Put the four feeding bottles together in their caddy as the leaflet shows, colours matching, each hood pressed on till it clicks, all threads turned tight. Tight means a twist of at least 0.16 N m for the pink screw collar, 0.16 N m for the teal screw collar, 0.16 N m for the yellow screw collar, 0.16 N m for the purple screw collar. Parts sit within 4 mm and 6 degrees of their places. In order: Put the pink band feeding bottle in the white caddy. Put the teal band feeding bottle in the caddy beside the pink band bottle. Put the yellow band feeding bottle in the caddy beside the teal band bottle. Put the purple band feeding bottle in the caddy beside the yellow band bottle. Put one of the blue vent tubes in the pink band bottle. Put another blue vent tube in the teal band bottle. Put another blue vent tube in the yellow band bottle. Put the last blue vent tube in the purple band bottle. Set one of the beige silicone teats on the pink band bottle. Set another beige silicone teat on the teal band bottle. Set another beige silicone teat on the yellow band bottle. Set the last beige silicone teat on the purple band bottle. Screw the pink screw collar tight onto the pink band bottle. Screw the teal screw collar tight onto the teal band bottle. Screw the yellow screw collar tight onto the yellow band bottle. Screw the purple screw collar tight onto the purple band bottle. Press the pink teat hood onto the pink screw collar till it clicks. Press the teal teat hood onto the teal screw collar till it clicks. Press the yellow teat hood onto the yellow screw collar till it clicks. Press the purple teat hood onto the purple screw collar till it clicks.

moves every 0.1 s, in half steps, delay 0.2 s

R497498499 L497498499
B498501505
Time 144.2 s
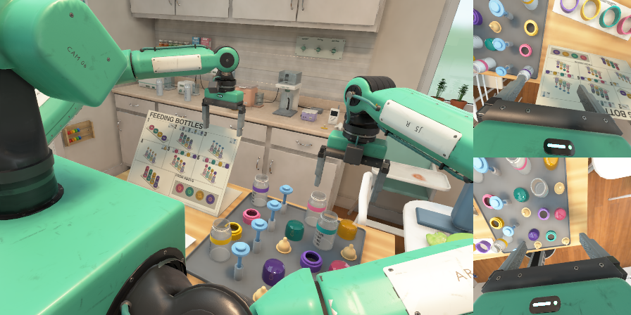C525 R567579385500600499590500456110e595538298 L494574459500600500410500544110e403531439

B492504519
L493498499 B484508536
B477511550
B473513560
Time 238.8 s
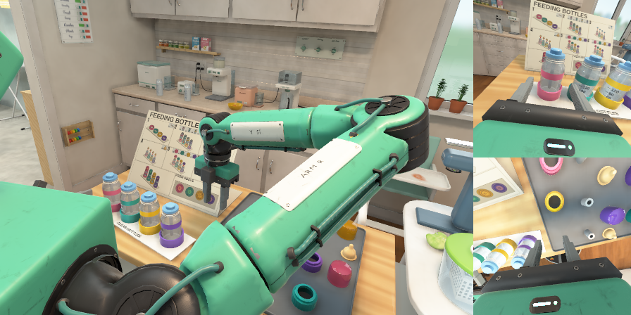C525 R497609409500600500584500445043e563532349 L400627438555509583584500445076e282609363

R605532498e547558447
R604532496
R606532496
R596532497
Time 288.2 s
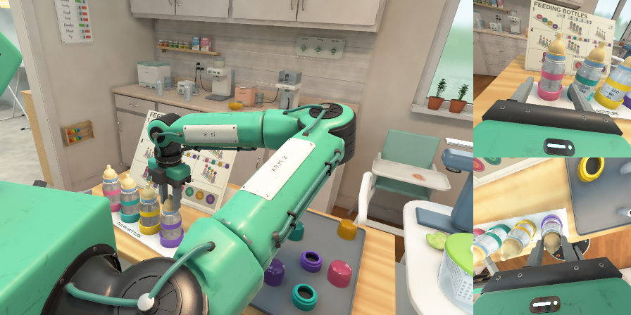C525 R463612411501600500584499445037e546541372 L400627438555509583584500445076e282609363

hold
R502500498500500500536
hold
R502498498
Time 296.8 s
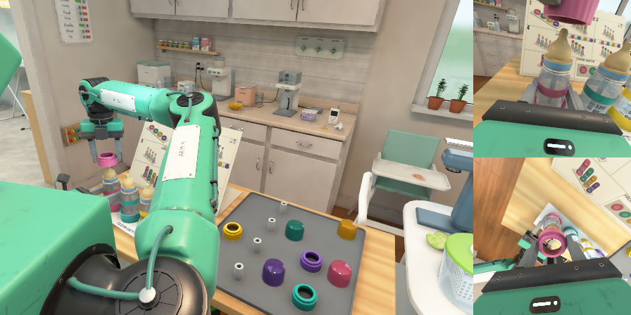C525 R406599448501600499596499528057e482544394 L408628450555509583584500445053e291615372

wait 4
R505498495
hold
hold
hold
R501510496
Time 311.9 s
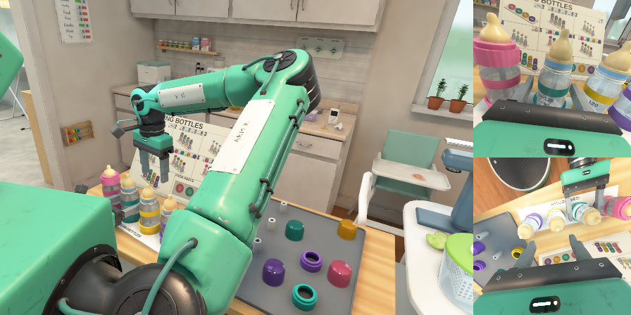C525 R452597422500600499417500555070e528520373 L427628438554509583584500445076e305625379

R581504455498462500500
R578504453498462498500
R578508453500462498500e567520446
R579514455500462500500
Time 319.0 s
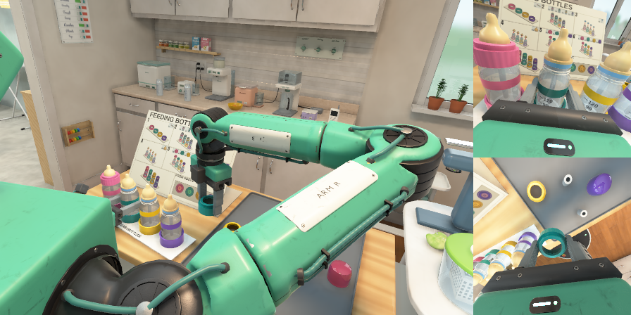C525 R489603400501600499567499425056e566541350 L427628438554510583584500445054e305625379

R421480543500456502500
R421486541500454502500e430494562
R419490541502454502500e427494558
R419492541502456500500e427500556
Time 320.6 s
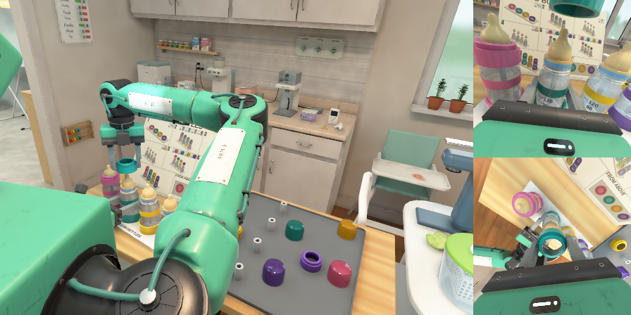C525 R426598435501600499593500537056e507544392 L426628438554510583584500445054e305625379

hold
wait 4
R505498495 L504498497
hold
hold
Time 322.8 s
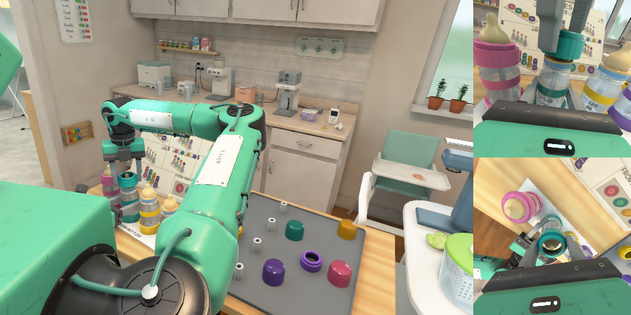C525 R426609435501600499593499538056e508549393 L427628438554510583584500445054e305625379

R500524498
R500520498
R502512498
R502506498
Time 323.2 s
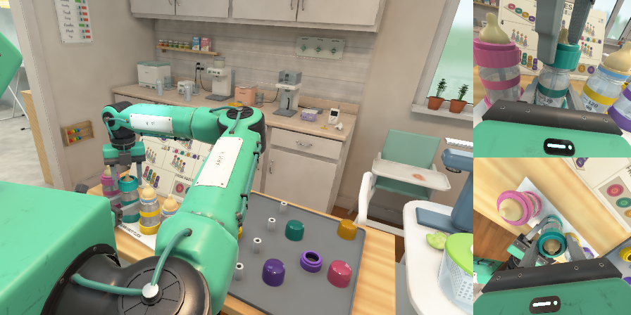C525 R426613436501600499593499538056e507551393 L427628438554510583584500445054e305625379

hold
hold
R502504498500528500500
R502504498500560500500
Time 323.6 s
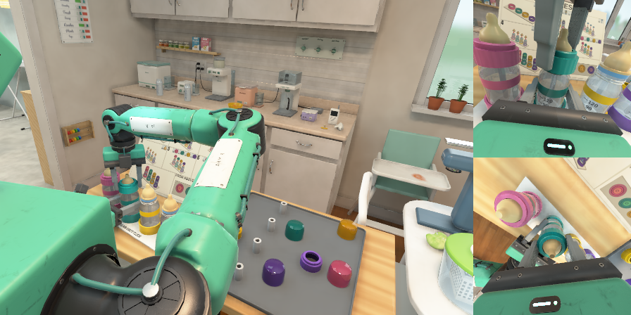C525 R426615436501600500593499538056e507551394 L427628438554509583584500445054e305625379

R502504498500586500500e496490499
R502504498500602500500
R502504498500608500500
R500504498500610500500e492484497
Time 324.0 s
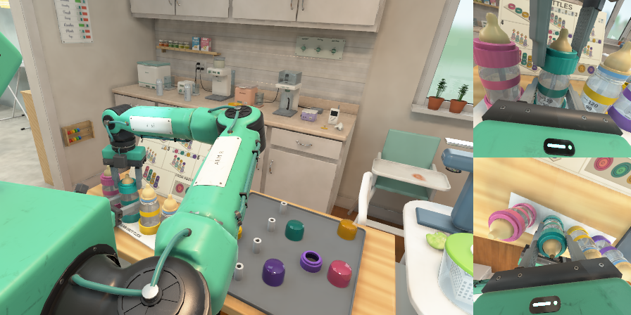C525 R426615436501600499600499500056e507550393 L427628438554510583584500445054e305625379

R500504498500610500500
R500504498500610500500
R500504498500610500500
R500504500500610500500e488482498
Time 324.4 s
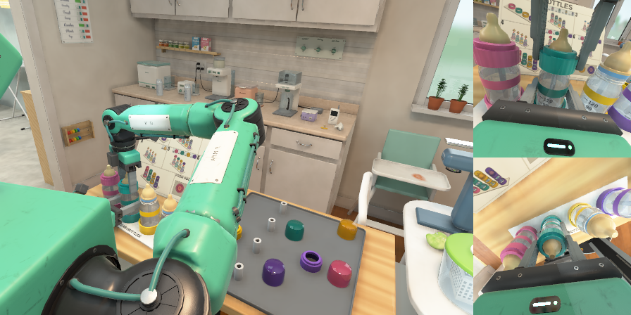C525 R426615436501600499561499421056e506546393 L427628438554510583584500445054e305625379

R502504500500610500500
R502504500502610500500
R502506500502610498500
R502506500500612498500e483476494
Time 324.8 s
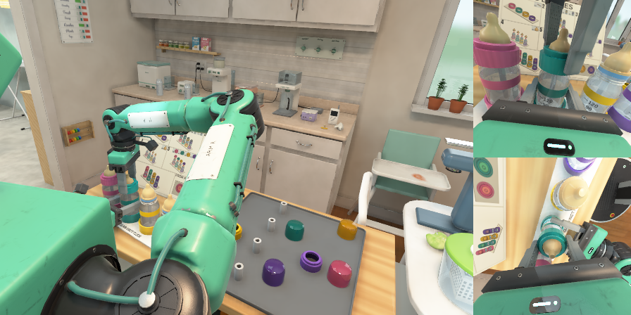C525 R426615436501600499485499401056e504541392 L427628438554510583584500445054e305625379

R502506500500612500500
R502506500500610498500
R504506499500610498500
R504506499500610498500
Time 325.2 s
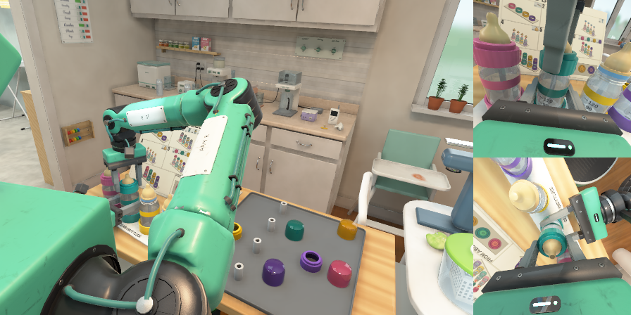C525 R426615436500600499417500444056e502536390 L427628438554510583584500445054e305625379

R504506499500610498500e479472491 L501498496502500500500
R504506497500610498500
R504506497500610498500
R506506497500610498500
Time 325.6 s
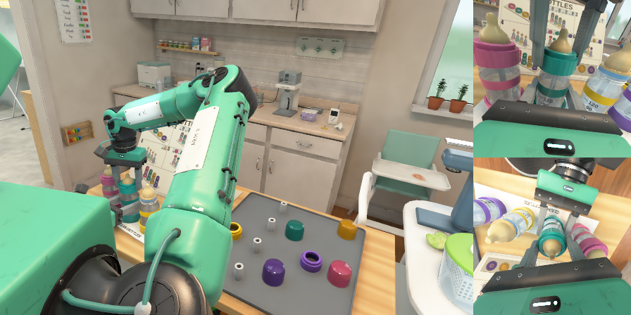C525 R426615436500600499402500522056e499530388 L427628438554510583584500445054e305625379

R506506497500610498500
R506506497500608498500
R506506497500592498500e466476486
R506506497500572498500
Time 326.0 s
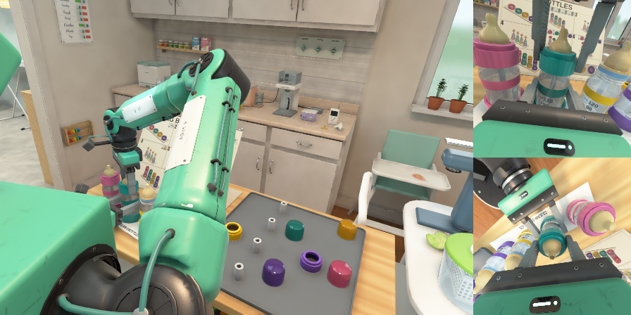C525 R426615436500600499440500580056e494523385 L427628438554509583584501445054e305625379

R506506497500542498500
hold
hold
R506506497500500498512
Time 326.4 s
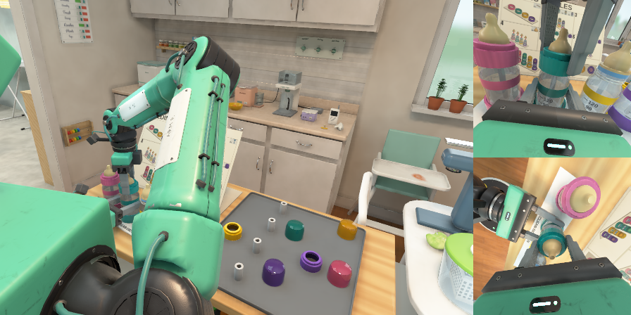C525 R425615436500600500489500599056e489518382 L427628438554509583584501445054e305626379

hold
R502502498500500500500
L502500498
R502498498500496500500
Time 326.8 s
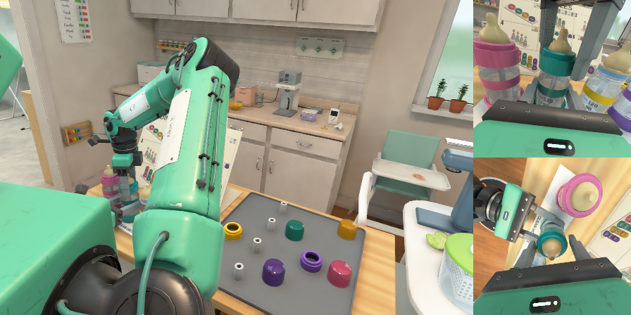C525 R426616436500600499490501599068e489518382 L427628438555509583584500445054e305626379

R502498498500472500500
R502498498500442500500
R502498498500416502500
R502498498500400502500
R502498498500392500500
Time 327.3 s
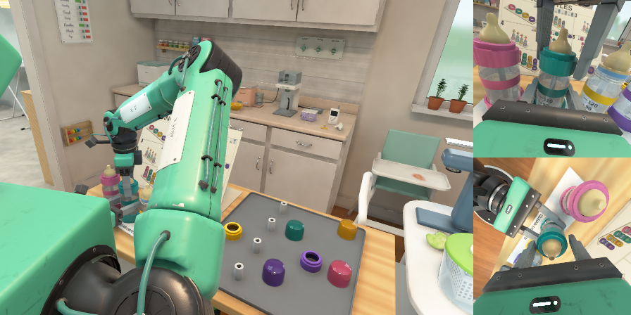C525 R426616436501600499468501595068e491520384 L427628438554509583584500445054e305626379

R500498498500390500500
R500496498500392502500
R502498498500392502500e518532514
R502498498500392500500
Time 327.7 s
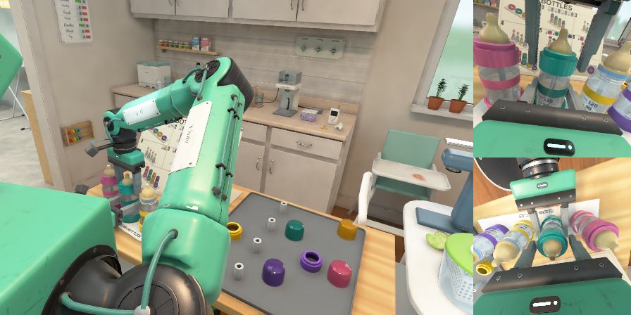C525 R426616436501600499411501545068e497527387 L427628438554509583584500445054e305626379

R500498498500392500500
R502498498500390502500
R502498498500390502500
R502498498500392502500e509526509
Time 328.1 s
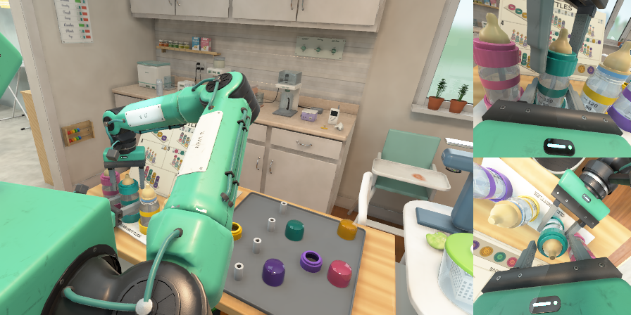C525 R426616436501600499406501466068e501534389 L427628438554509583584500445054e305626379

R502498498500392500500
R502498498500392500500
R502500498500392500500
R502498498500392502500
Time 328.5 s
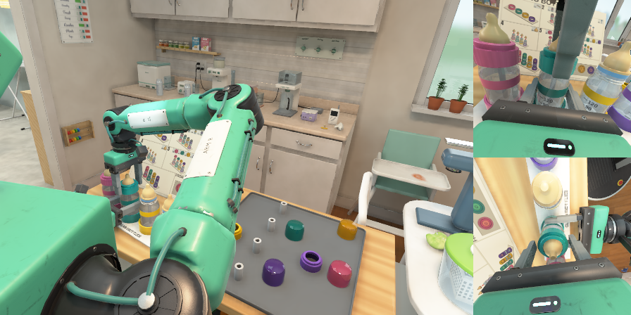C525 R426616436501600499461500408068e504539391 L427628438554509583584500445054e305625379

R502498498500390502500e507522505
R502496498500390500500
R499498496500392500500
R500498498500392500500
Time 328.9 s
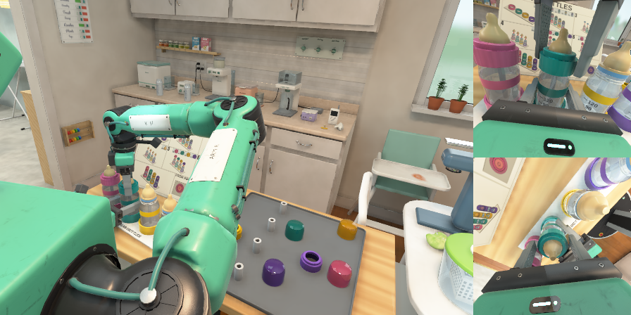C525 R426616436501600500540499408068e506545392 L427628438554509583584500445054e305625379

R502498498500392500500
R502498498500392502500e503518504
R502498498500394500500
R502498498500408500500
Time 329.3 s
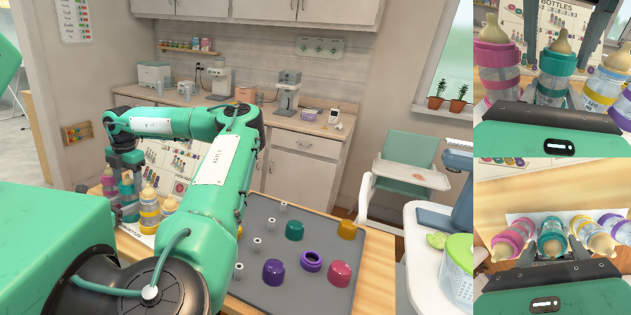C525 R426616436501600500594499466068e507549393 L427628438554509583584500445054e305625379

R502498498500430500500
R502498498500462500500
R502498498500486500500
hold
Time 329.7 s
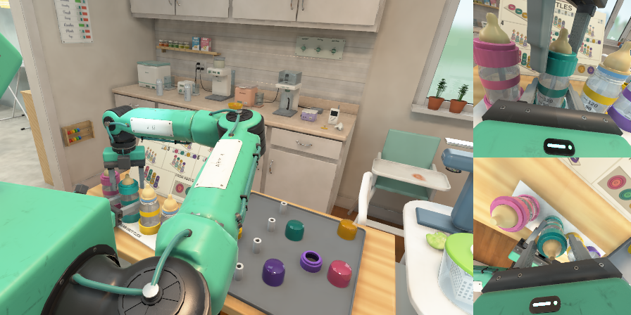C525 R426616436501600500596499528068e508552394 L427628438554509583584500445054e305626379

hold
R502498498500502500460
R502498498500502500460
R502498498500500500460
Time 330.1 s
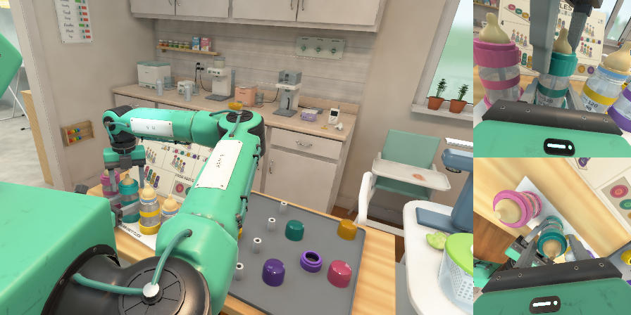C525 R426616436501600499592499539068e507552394 L427628438554509583584500445054e305626379

R502498498500500500490
R502498498500504500490
R502498498500528500490
R502498498502556500500
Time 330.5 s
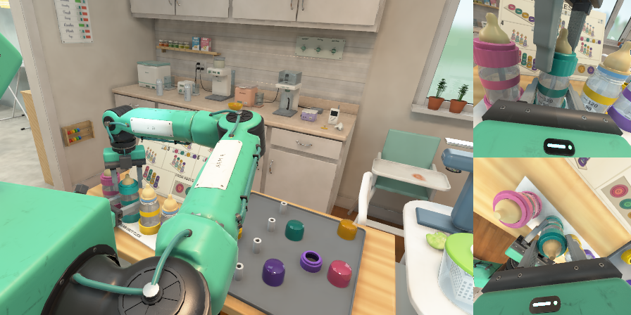C525 R426616436501600499592499538057e507552394 L427628438554509583584500445054e305626379

R502498498502582500500e496486499
R502498498500596500500
R500498498500602500500
R500498498500604500500e492482497
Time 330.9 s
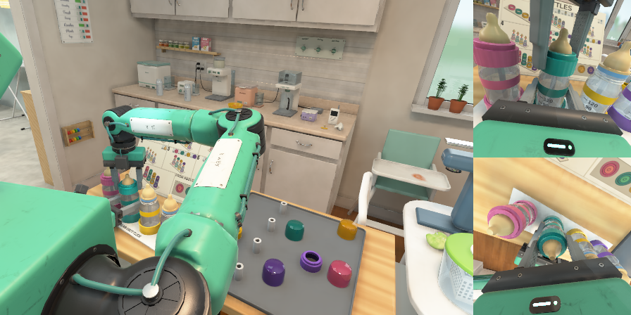C525 R426616436501600500600499501057e507551394 L427628438555509583584500445054e305626379

R500498498500604500500
R500498498502604500500
R500500498502604500500
R500500498502604500500
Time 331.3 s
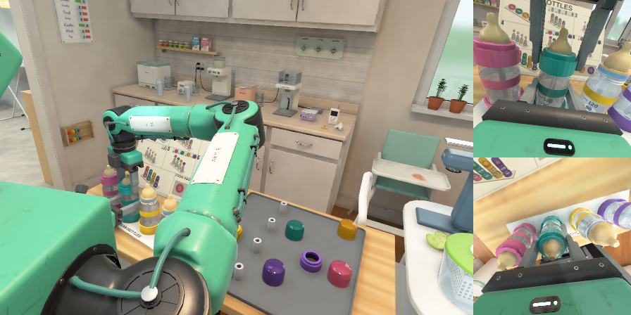C525 R426616436501600499572498431057e506547393 L427628438554509583584500445054e305625379

R500500498500604500500e491480495
R500500500500604500500
R500500500502604500500
R502500500502604500500
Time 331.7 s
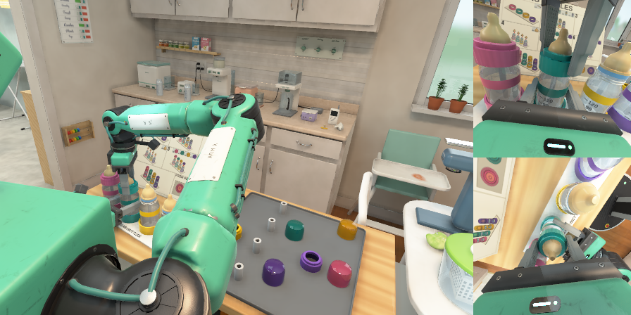C525 R426616436501600499503499400057e504543392 L427628438554509583584500445054e305626379

R502500500502604500500e487476494
R502500500502604500500
R502500500502604500500
R502500500500604500500
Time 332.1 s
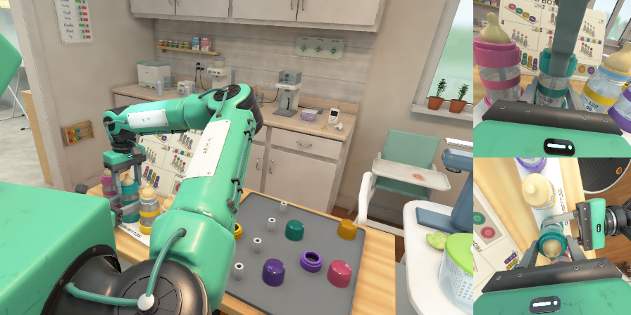C525 R426616436501600499432499427057e503538391 L427628438554509583584500446054e305625379

R502500500500604498500e479474493
R502500500500604498500
R502500500502606498500
R504500499502606498500
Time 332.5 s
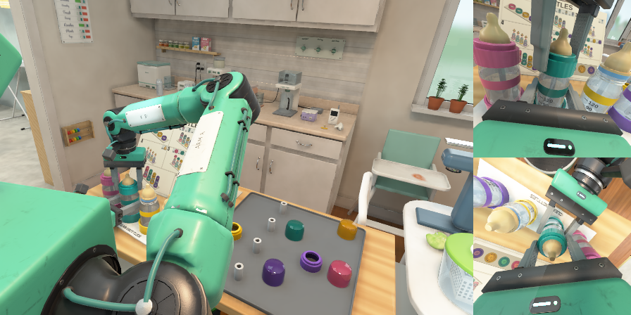C525 R426616436500600499400500496057e500532389 L427628438554509583584500445054e305625379

R504500499500604500500
R504500499500600500500e472472488
R504500499500588498500
R504500499500570498500
